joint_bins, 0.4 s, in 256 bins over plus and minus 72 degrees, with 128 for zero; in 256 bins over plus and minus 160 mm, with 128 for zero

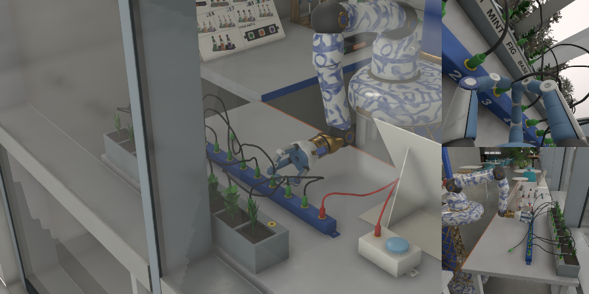R joints -7 69 10 117 12 -90 53, 627 96 70, 99 -1 -13, 5 -87 48, 3, tips 0 -17 134, 1 1 133, -7 7 134. Torso joints 575. Base. Camera 1644 1355 1013, -50 -73 -47, -81 58 -5

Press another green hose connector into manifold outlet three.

127 130 127 126 128 128 129 0 128 126 129 130 130 131 126 129 130 129 128 128 128
